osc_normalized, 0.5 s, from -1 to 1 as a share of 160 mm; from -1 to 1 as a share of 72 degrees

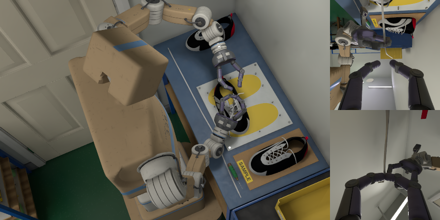R 418 49 193, 71 57 41, -68 71 20, 0, tips 0 -8 131, 0 5 132. L 415 70 239, -3 -95 -30, 100 -3 -2, 21, tips 0 19 146, 0 -18 146. Base. Camera 51 -580 1660, 5 43 -90, 92 -37 -12

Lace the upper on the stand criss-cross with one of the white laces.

[-0.076, -0.054, -0.315, -0.191, 0.254, 0.484, 1.00, 0.000, 0.000, 0.000, 0.000, 0.000, 0.000, 0.209, 0.281, -0.470, 0.340, 0.286, 0.196, 0.67, 0.000, 0.000, 0.000, 0.000, 0.000, 0.000, 0.000, 0.000, 0.000]
